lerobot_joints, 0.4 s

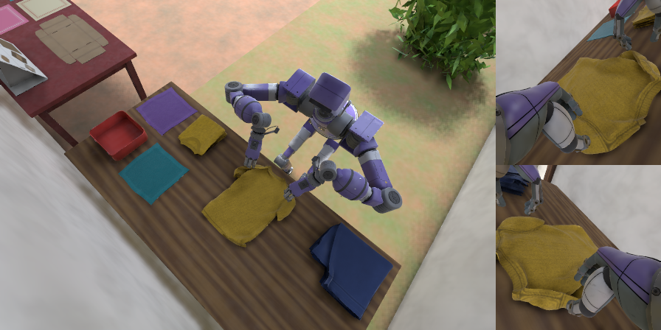R joints 111 57 -59 134 65 -83 48, 478 -125 87, 4 1 -100, 91 41 4, 38, tips 15 20 124, 21 73 126, 4 73 125, -12 74 121. L joints 118 58 -68 134 67 -78 50, 479 121 86, 4 -2 -100, -90 42 -5, 38, tips 15 -20 124, 21 -73 125, 4 -73 125, -12 -73 121. Torso joints 253. Base. Camera 968 188 1196, -37 -26 -89, -67 74 6
{"right_j1.pos": 110.6, "right_j2.pos": 56.5, "right_j3.pos": -58.9, "right_j4.pos": 133.7, "right_j5.pos": 65.5, "right_j6.pos": -83.0, "right_j7.pos": 47.7, "right_grip.pos": 40, "right_thumb_x.pos": 15.1, "right_thumb_y.pos": 20.2, "right_thumb_z.pos": 124.2, "right_index_x.pos": 21.1, "right_index_y.pos": 73.3, "right_index_z.pos": 125.7, "right_middle_x.pos": 4.0, "right_middle_y.pos": 73.0, "right_middle_z.pos": 125.4, "right_ring_x.pos": -12.1, "right_ring_y.pos": 73.5, "right_ring_z.pos": 121.3, "left_j1.pos": 118.3, "left_j2.pos": 58.3, "left_j3.pos": -68.1, "left_j4.pos": 133.5, "left_j5.pos": 66.8, "left_j6.pos": -77.7, "left_j7.pos": 49.6, "left_grip.pos": 40, "left_thumb_x.pos": 15.2, "left_thumb_y.pos": -20.0, "left_thumb_z.pos": 123.9, "left_index_x.pos": 20.9, "left_index_y.pos": -73.4, "left_index_z.pos": 125.4, "left_middle_x.pos": 4.3, "left_middle_y.pos": -73.4, "left_middle_z.pos": 125.1, "left_ring_x.pos": -12.0, "left_ring_y.pos": -73.1, "left_ring_z.pos": 121.5, "t1.pos": 253.5, "forward.pos": 0.0, "left.pos": 0.0, "turn_left.pos": 0.0}

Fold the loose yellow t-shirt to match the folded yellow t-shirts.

{"right_j1.pos": 109.7, "right_j2.pos": 60.4, "right_j3.pos": -55.5, "right_j4.pos": 126.1, "right_j5.pos": 78.8, "right_j6.pos": -75.2, "right_j7.pos": 23.4, "right_grip.pos": 40, "right_thumb_x.pos": 15.0, "right_thumb_y.pos": 19.9, "right_thumb_z.pos": 124.2, "right_index_x.pos": 20.9, "right_index_y.pos": 74.0, "right_index_z.pos": 125.4, "right_middle_x.pos": 4.1, "right_middle_y.pos": 73.0, "right_middle_z.pos": 125.4, "right_ring_x.pos": -12.0, "right_ring_y.pos": 73.7, "right_ring_z.pos": 121.1, "left_j1.pos": 117.8, "left_j2.pos": 61.2, "left_j3.pos": -65.5, "left_j4.pos": 125.9, "left_j5.pos": 80.2, "left_j6.pos": -70.7, "left_j7.pos": 24.8, "left_grip.pos": 40, "left_thumb_x.pos": 15.2, "left_thumb_y.pos": -20.0, "left_thumb_z.pos": 123.9, "left_index_x.pos": 20.9, "left_index_y.pos": -73.8, "left_index_z.pos": 125.1, "left_middle_x.pos": 3.9, "left_middle_y.pos": -73.0, "left_middle_z.pos": 124.8, "left_ring_x.pos": -12.0, "left_ring_y.pos": -73.2, "left_ring_z.pos": 121.4, "t1.pos": 253.5, "forward.pos": 0.1, "left.pos": 0.0, "turn_left.pos": 0.0}
